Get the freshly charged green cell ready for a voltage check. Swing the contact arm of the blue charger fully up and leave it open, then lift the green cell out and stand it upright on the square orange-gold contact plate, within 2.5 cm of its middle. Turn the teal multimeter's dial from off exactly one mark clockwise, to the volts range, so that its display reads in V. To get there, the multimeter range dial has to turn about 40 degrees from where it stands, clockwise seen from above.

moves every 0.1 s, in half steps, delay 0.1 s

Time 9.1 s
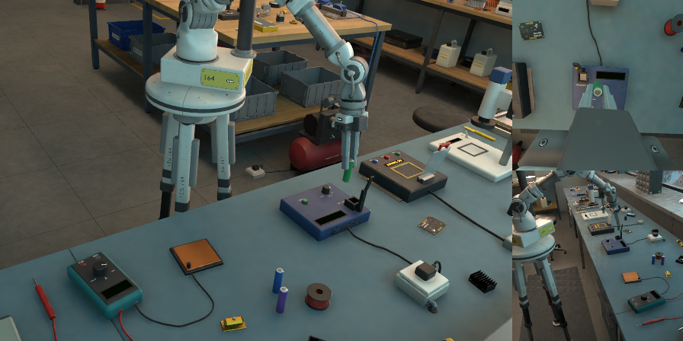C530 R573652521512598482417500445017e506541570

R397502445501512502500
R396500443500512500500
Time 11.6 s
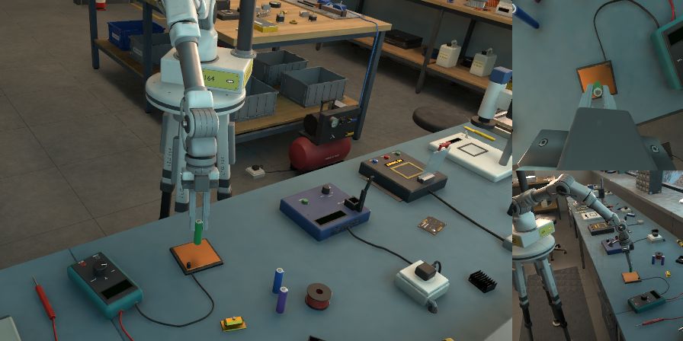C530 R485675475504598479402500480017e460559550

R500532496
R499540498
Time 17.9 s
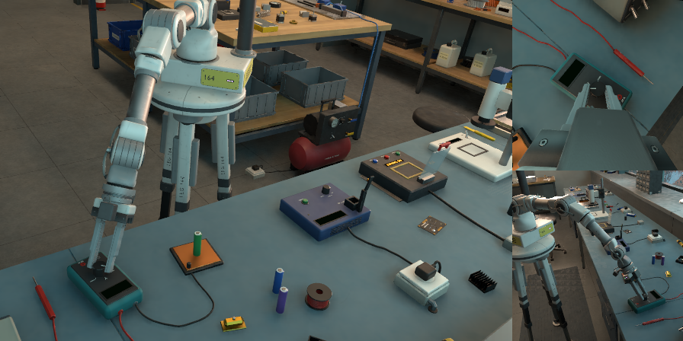C530 R435684444485583446404500528029e451580547

R498506501503534501500
R498506501503526501500
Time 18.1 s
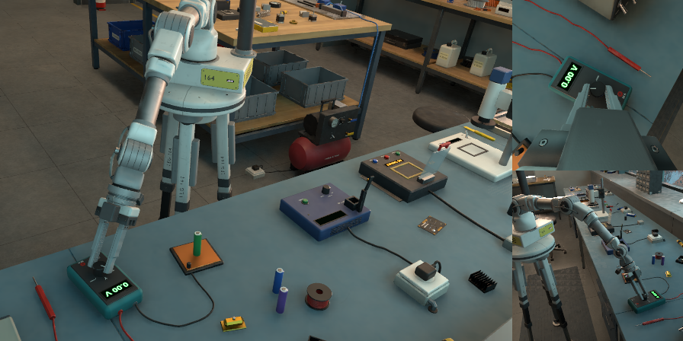C530 R435684444478583448408501540029e458581546

hold
hold
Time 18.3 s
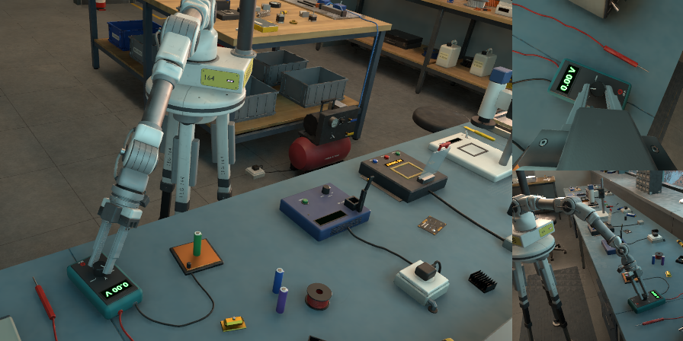C530 R435684444474583451412500548029e463584546

hold
R500500500500500500500
hold
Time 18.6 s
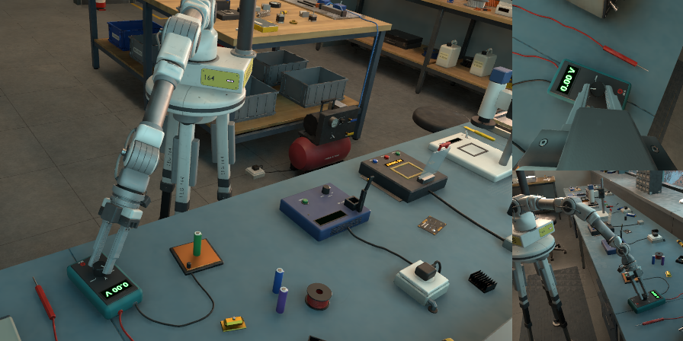C530 R435684444474583451412500548029e463584546

hold
hold
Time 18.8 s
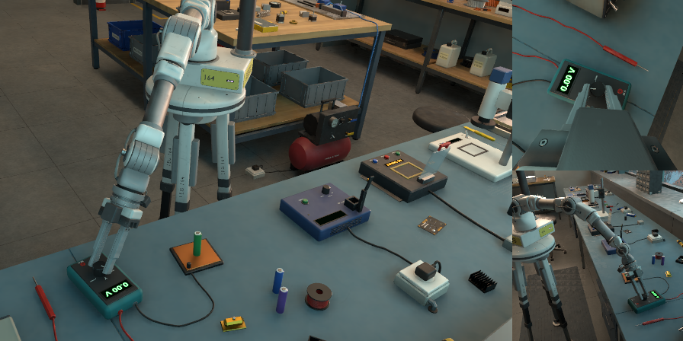C530 R435684444474583451412500548029e463583546

R500500500500500500513
hold
hold
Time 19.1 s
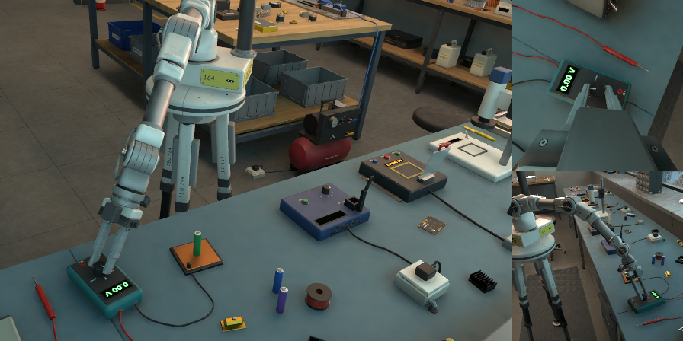C530 R435684444474583451412500548037e463584546

hold
R501494502500500500517
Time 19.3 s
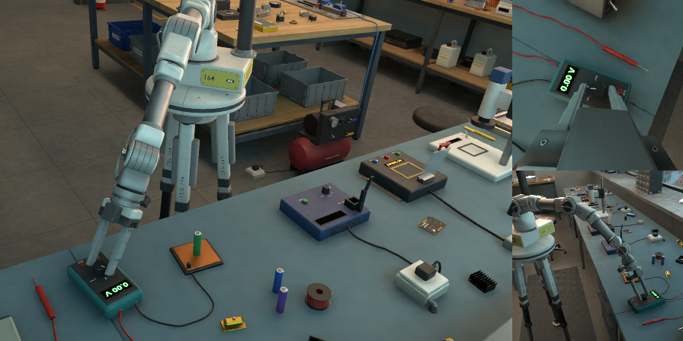C530 R435684444474583451412500548042e463584546

R501476506
R504450511500500500514
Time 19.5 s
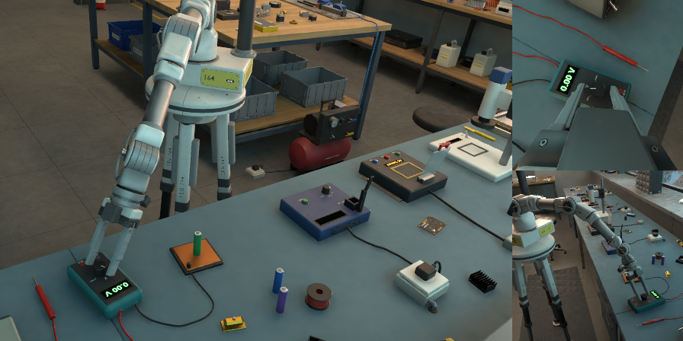C530 R435684444474583451412500548056e463583546

R509422520
R514406525501500502510
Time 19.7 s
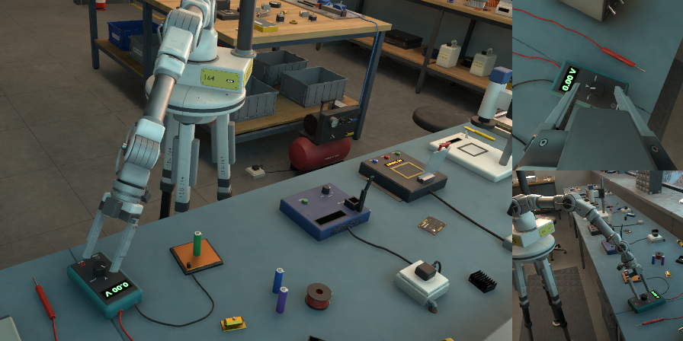C530 R435680445474583451412500548070e464578546

R514404526
R514420525
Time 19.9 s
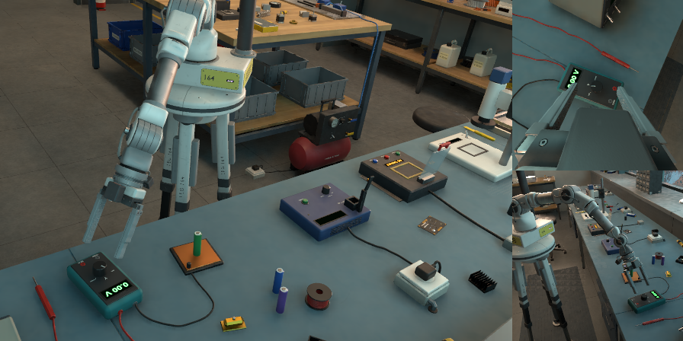C530 R437670448473583450412500548080e466568548

R511440519
R508460514
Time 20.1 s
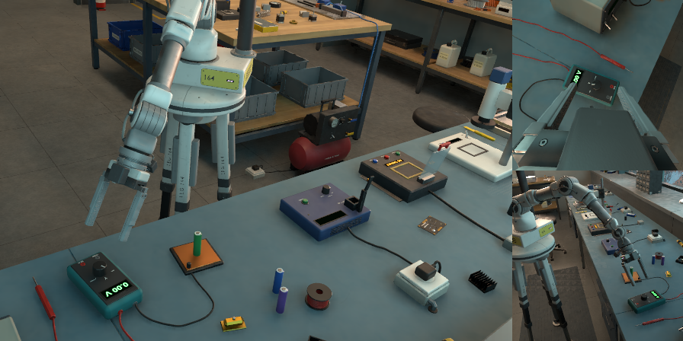C530 R438662450473583451412500548080e468559550

R504482507
hold
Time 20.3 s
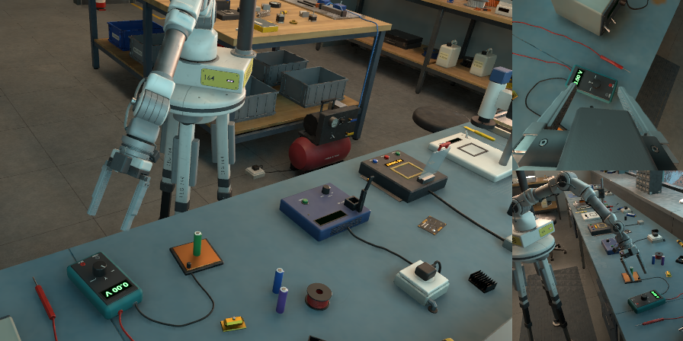C530 R439656452473583451412500548080e468554552

hold
hold
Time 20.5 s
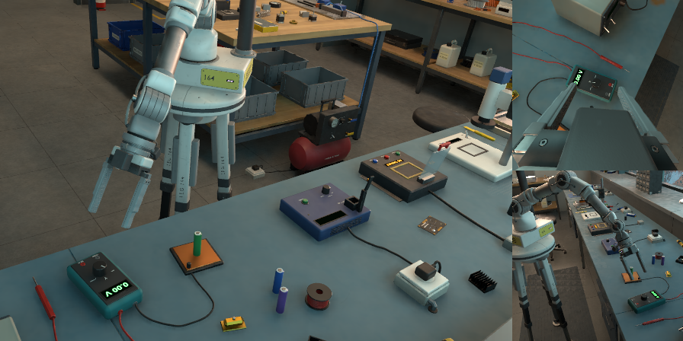C530 R439656452473583451412500548080e469554552

hold
hold
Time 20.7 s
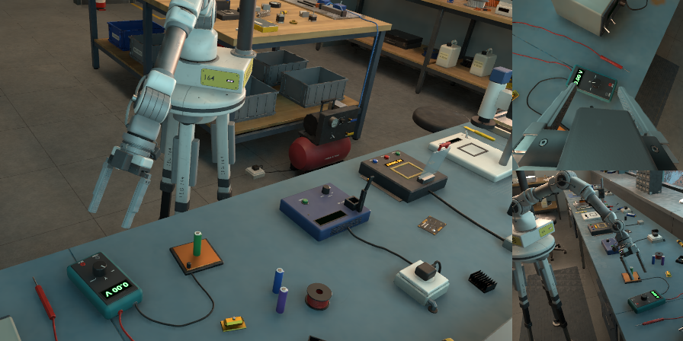C530 R439656452473583451412500548080e469554552

hold
hold
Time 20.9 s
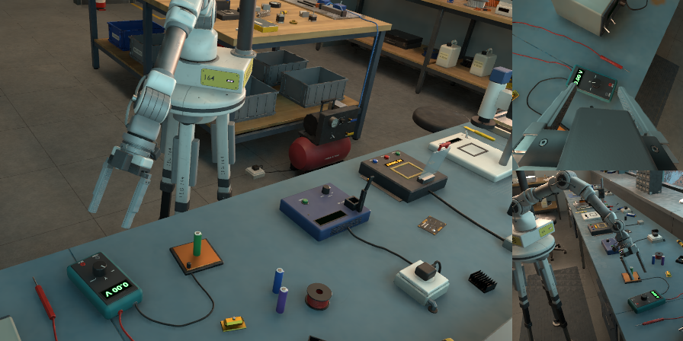C530 R439656452473583451412500548080e469554552

hold
hold
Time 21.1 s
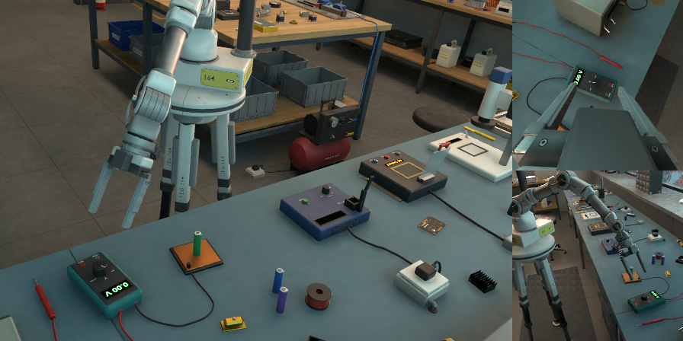C530 R439656452473583451412500548080e469554552

done
